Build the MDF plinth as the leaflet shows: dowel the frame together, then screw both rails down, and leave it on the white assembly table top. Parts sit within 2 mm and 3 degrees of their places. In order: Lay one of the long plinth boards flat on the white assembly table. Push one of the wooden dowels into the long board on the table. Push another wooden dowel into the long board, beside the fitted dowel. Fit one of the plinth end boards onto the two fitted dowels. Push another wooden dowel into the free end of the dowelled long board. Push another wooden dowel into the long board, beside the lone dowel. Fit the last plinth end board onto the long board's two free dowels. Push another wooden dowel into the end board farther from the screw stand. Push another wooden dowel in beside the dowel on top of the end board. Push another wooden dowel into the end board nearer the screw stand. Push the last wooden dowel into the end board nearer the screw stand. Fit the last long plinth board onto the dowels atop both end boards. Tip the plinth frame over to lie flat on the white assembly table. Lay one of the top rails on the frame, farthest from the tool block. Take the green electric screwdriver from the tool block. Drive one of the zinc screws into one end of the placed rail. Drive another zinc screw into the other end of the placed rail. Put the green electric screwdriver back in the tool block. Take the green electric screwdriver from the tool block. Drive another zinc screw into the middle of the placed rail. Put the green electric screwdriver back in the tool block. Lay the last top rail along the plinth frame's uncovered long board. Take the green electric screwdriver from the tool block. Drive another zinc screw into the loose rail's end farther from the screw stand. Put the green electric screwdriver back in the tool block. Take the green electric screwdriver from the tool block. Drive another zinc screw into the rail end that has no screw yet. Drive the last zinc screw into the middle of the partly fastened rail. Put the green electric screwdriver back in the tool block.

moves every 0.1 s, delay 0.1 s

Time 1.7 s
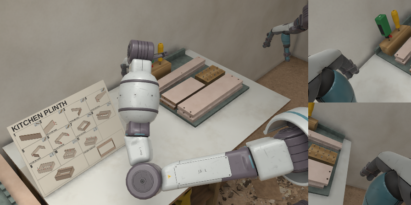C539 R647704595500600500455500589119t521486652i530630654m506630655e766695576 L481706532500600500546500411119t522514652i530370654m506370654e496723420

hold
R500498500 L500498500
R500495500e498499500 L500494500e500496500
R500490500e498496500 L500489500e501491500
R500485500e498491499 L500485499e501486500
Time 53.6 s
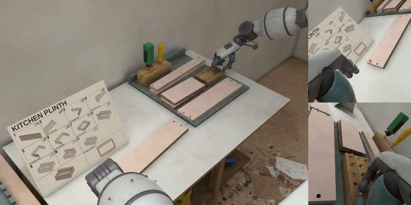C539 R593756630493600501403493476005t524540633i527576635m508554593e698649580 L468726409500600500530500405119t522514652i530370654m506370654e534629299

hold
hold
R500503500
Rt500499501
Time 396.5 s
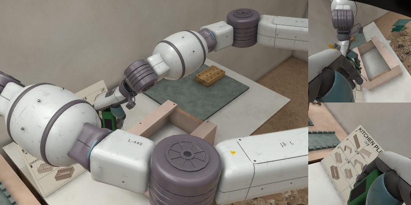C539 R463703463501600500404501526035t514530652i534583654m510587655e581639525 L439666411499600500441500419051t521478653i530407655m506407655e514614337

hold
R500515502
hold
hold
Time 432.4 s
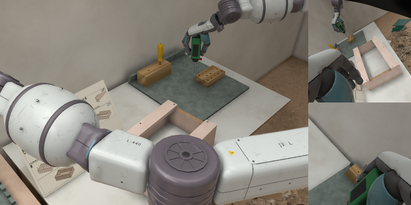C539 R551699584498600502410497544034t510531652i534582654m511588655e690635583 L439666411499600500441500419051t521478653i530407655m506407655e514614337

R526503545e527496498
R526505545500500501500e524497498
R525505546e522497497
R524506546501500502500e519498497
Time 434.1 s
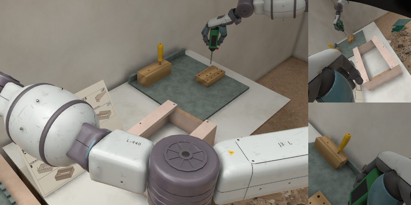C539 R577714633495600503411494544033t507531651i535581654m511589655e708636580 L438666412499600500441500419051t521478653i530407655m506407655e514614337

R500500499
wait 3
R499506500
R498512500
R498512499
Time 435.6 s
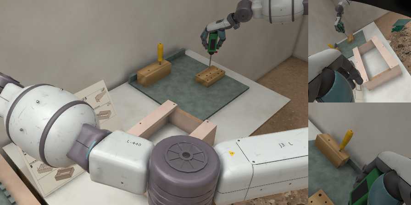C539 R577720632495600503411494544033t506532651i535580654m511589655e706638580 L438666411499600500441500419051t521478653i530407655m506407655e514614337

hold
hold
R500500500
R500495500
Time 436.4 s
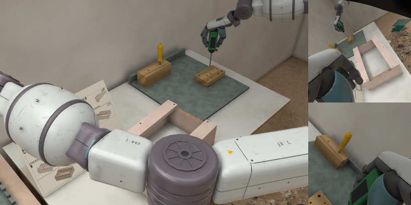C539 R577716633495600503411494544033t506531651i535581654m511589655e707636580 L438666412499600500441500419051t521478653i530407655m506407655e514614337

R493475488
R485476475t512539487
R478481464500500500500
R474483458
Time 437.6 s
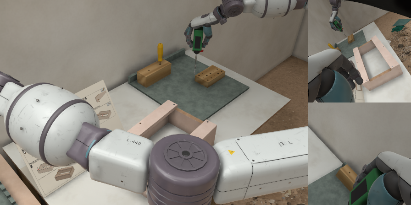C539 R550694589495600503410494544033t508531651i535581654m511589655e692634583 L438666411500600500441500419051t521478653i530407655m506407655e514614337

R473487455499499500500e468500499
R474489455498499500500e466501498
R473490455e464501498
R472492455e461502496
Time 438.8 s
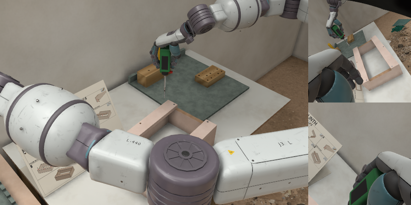C539 R511685532495600501410495543033t508531651i535581654m511589655e640636575 L438666411499600500441500419051t521478653i530407655m506407655e514614337

R468500457e456502477
R468500458e458502475
R470503460e461503474
R472505464e465504475
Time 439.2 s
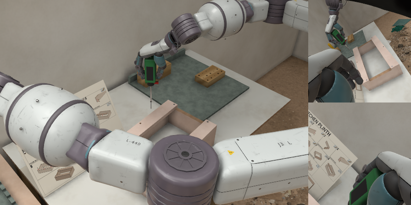C539 R496686514495600501410495543033t508531651i535581654m511589655e621637565 L438666411499600500441500419051t521478653i530407655m506407655e514614337

R482510476e477506482
R493515489e491508492
R499511499e499506498
Re501503500
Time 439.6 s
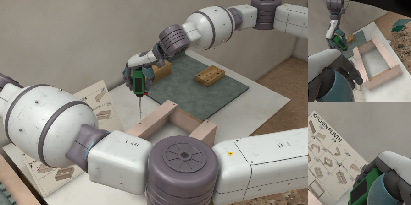C539 R487690503495600502410495543033t508531651i535581654m511589655e610639558 L438666411500600500441500419051t521478653i530407655m506407655e514614337

hold
hold
hold
hold
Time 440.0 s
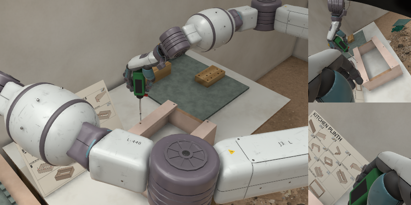C539 R488691503494600501410494543033t508531651i535581654m511589655e610640558 L438666412499600500441500419051t521478653i530407655m506407655e514614337

R500498500
hold
hold
R500498500
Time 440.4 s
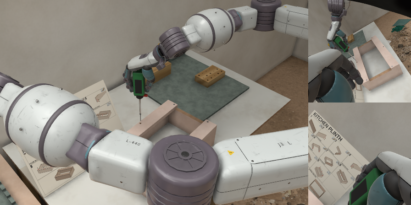C539 R487692503494600501410494543033t508531651i535581654m511589655e610640558 L438666411499600500441500419051t521478653i530407655m506407655e514614337

hold
Rt509539487i496482494
R500501500
R499505500
R499508500
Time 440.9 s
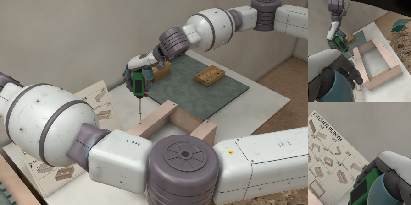C539 R487692503494600501410494543033t507531651i533581654m511589655e610640558 L438666411499600500441500419051t521478653i530407655m506407655e514614337

R500508500
R500508500
R500509500
R500510500
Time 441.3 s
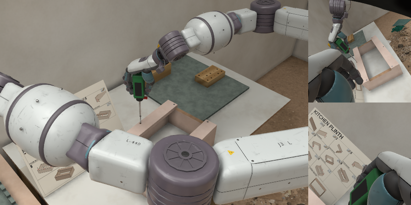C539 R487695503494600501410494543033t507531651i533581654m510589655e610642557 L438666411499600500441500419051t521478653i530407655m506407655e514614337

R500508500
R500506500
R500505500e500499500
R501504500
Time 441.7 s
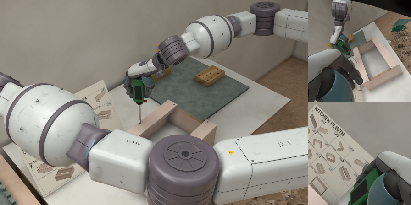C539 R487700503494600501410494543033t507531651i533581654m510589655e610645557 L438666411499600500441500419051t521478653i530407655m506407655e514614337

R501503500
hold
hold
hold
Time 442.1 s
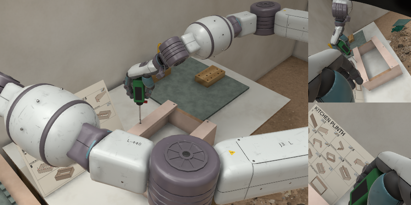C539 R487700503494600501410494543033t506531651i533581654m510589655e610644557 L439666411499600500441500419051t521478653i530407655m506407655e514614337

R500504501
R500507501
R500509501
R500511500
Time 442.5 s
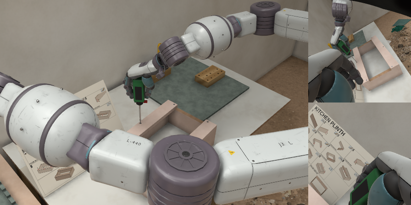C539 R487700503494600501410494543033t505532651i533581654m511589655e610644557 L439666411499600500441500419051t521478653i530407655m506407655e514614337

R500512500
R500513501t520540487m497476491
R500513501
R500514501
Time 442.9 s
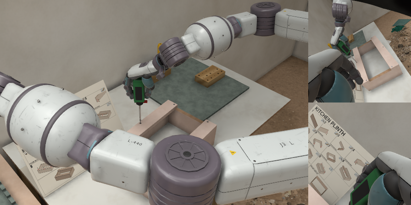C539 R487701503493600502410493543032t504532650i533580654m511589655e610645557 L439666411499600500441500419051t521478653i530407655m506407655e514614337

hold
hold
hold
hold
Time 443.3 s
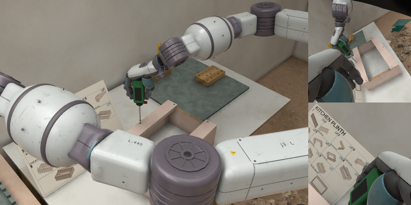C539 R487701503494600502410494543034t508531651i533581654m510589654e610645556 L439666411499600500441500419051t521478653i530407655m506407655e514614337

hold
R500513501
hold
R500513501
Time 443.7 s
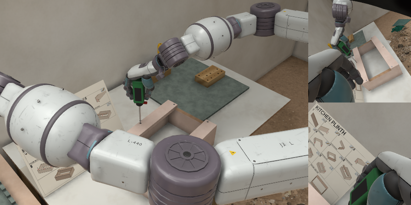C539 R487701503494600502410494543034t508531651i533581654m510589654e610645556 L439666411499600500441500419051t521478653i530407655m506407655e514614337

hold
R500513502
R500514502
hold
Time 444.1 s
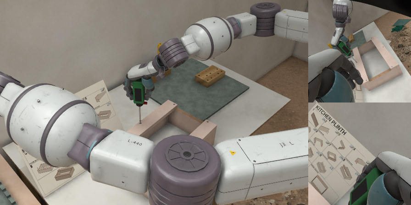C539 R487702503494600502410494542034t508531651i533581654m510589654e610645557 L439666411499600500441500419051t521478653i530407655m506407655e514614337

R500514501
hold
R499514501
R499514501
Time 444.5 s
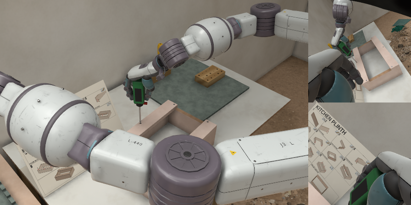C539 R487702503494600502410494542034t508531651i533581654m510589654e610646557 L439666411499600500441500419051t521478653i530407655m506407655e514614337

R500514501
R500514501
R500515502
hold
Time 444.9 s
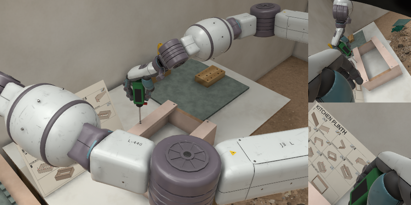C539 R487702503494600502410494542034t508531651i533581654m510589654e610646556 L439666411499600500441500419051t521478653i530407655m506407655e514614337

hold
hold
R500515501
hold
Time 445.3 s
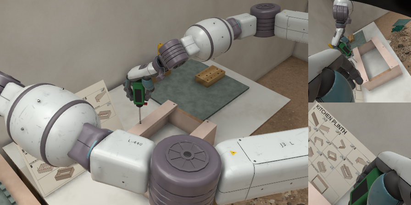C539 R487703503494600501409494542033t507531651i533581654m510589654e610646556 L439666411499600500441500419051t521478653i530407655m506407655e514614337

hold
hold
R499515501
hold
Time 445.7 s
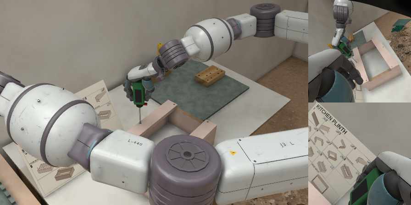C539 R487703503494600502409494542033t507531651i533581654m510589654e610646556 L439666411499600501441500419051t521478653i530407655m506407655e514614337

R500515502
hold
R500515502
hold
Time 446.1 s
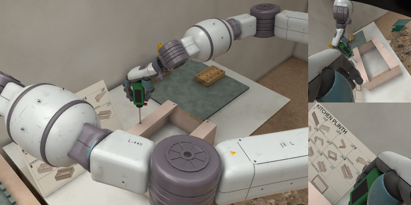C539 R487703503494600502409494542033t507531651i533581654m510589654e610646556 L439666411499600501441500419051t521478653i530407655m506407655e514614337

R500515501
hold
R500515501
R500515502
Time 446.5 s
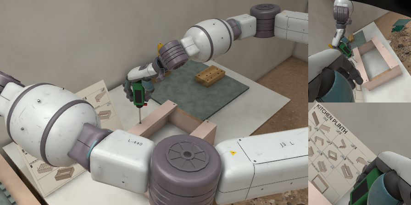C539 R487704503494600502409494542033t507531651i533581654m510589654e610646556 L439666411499600501441500419051t521478653i530407655m506407655e514614337

R500515502
R500515502
hold
R500515502
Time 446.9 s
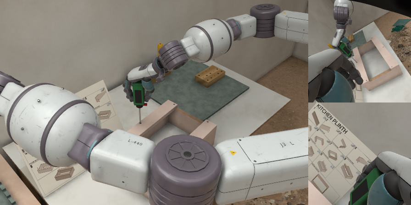C539 R487704503494600502409494542033t506531651i533581654m510589654e610647556 L439666411499600501441500419051t521478653i530407655m506407655e514614337

hold
R500516501
hold
hold
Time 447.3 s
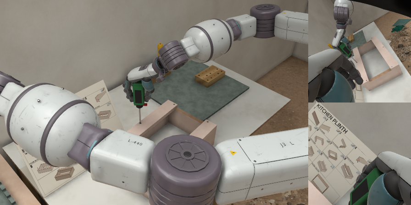C539 R487704503494600502409494542033t506531651i533581654m510589654e610647556 L439665411499600501441500419051t521478653i530407655m506407655e514614337

R500515502
hold
R500515502
hold
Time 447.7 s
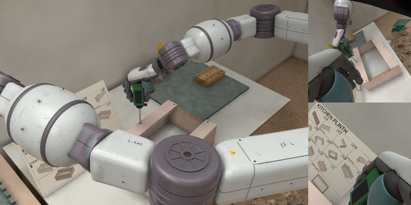C539 R487704503494600502409494542033t506532651i533581654m510589654e610647556 L439666411499600501441500419051t521478653i530407655m506407655e514614337

R500515502
hold
R500516501
hold
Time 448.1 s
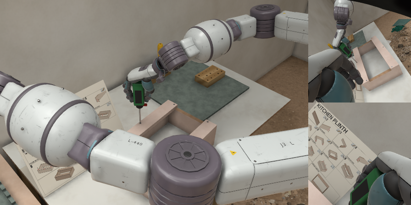C539 R487705503494600502409494542033t506532651i533580654m510589654e610647556 L439665411499600501441500419051t521478653i530407655m506407655e514614337

hold
hold
hold
R500516502
